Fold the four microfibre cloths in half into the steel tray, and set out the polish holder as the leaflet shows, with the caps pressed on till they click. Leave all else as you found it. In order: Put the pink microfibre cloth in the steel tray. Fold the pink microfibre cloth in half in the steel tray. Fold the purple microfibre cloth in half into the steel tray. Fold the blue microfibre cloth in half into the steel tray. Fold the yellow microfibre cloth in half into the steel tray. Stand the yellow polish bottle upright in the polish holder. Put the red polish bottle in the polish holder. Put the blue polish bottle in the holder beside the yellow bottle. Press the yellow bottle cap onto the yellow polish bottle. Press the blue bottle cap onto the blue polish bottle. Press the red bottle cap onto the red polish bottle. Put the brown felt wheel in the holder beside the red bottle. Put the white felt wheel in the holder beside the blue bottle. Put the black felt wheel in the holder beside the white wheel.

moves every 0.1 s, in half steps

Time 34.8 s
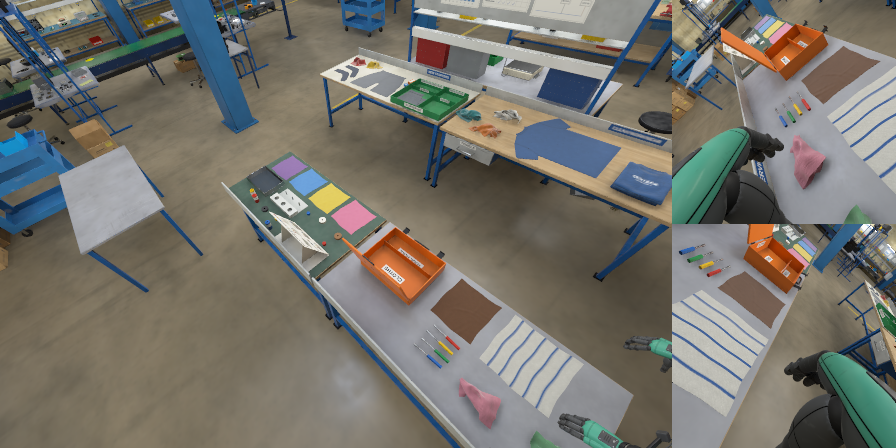C550 R781831331500600500437500578096t515488623i521606624m504606625r487607622l472604602e863826284 L688818269500600500563500423096t515512623i521394624m504394625r487393622l472396602e696820179

B500437500
B500438500
B500440499
B500442499
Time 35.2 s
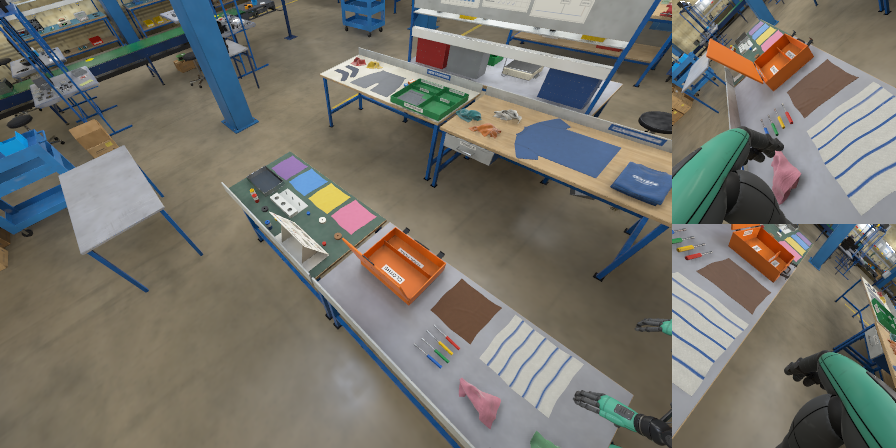C550 R802831348500600500437500578096t515488623i521606624m504606625r487607622l472604602e883826301 L708818286500600500563500422096t515512623i521394624m504394625r487393622l472396602e716820197

B500444500
B500446500
B500448500
B500451499
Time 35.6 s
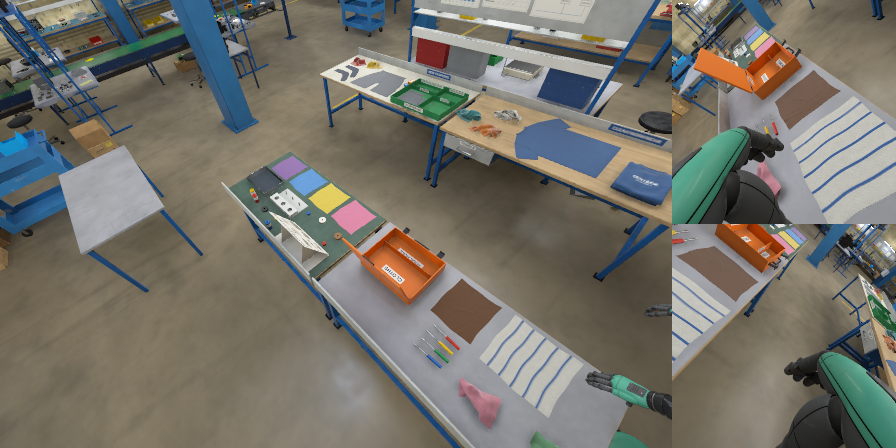C550 R820831362500600500437500578096t515488623i521606624m504606625r487607622l472604602e902826316 L726818301500600500563500422096t515512623i521394624m504394625r487393622l472396602e734820212

B500454499
B500458500
B500462500
B500465500
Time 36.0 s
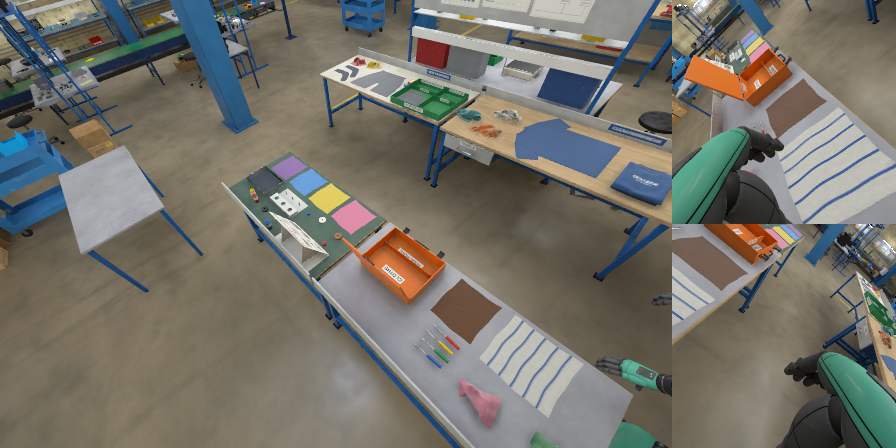C550 R834831374500600500437500578096t515488623i521606624m504606625r487607622l472604602e916826327 L740818313500600500563500422096t515512623i521394624m504394625r487393622l472396602e749820223

B500469500
B500473500
B500478499
B500482500
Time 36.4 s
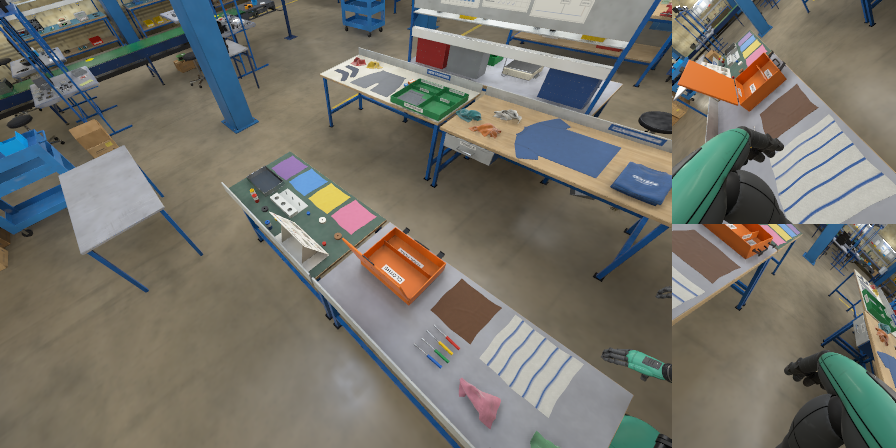C550 R843831381500600500437500578096t515488623i521606624m504606625r487607622l472604602e925826335 L749818320500600499563500422096t515512623i521394624m504394625r487393622l472396602e758820231

B500486500
B500490500
hold
hold
